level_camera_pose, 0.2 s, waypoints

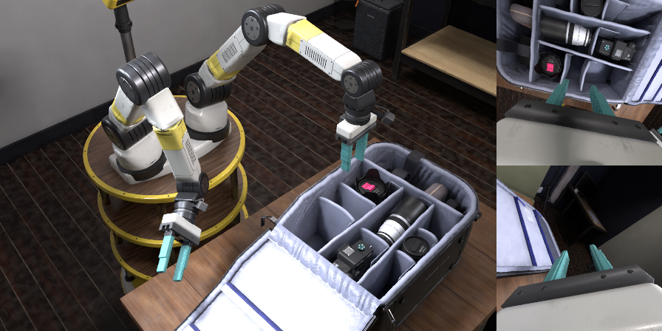R -242 1100 816, -18 29 -94, -55 -82 -15, 50. L 249 956 1066, 1 100 -1, -72 0 -69, 50. Camera 1333, -2 67 74, 100 4 0
R439775454482529406445418485050 L562739516501600499428500431050

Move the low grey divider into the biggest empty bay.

R431773451476528407444418490050 L566748508502600498429500430050
